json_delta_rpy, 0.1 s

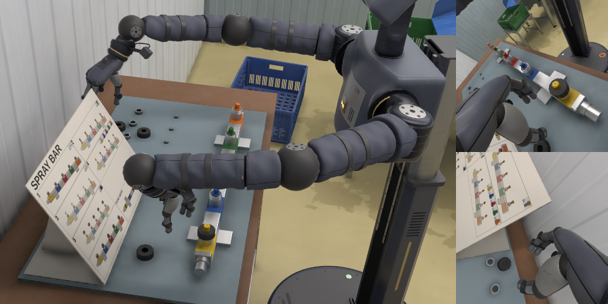R 768 -164 185, -1 1 -100, 85 52 -1, 53, tips 15 13 124, 23 81 126, 6 81 126, -10 40 66, -21 39 60. L 594 267 130, -1 0 -100, 62 78 -1, 53, tips 16 -12 125, 24 -81 126, 6 -81 126, -10 -41 64, -21 -39 58. Camera 665 1330 1063, -14 -81 -57, -99 13 5

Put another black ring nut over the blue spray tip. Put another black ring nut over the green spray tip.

{"right": {"position": {"x": 5.7, "y": 5.4, "z": -19.3}, "rotation": {"roll": -0.1, "pitch": 0.0, "yaw": -3.2}}, "left": {"position": {"x": 11.9, "y": -2.0, "z": -12.0}, "rotation": {"roll": 0.3, "pitch": 0.2, "yaw": 5.9}, "little": {"little_x": -0.1, "little_y": -0.4, "little_z": 1.1}}}
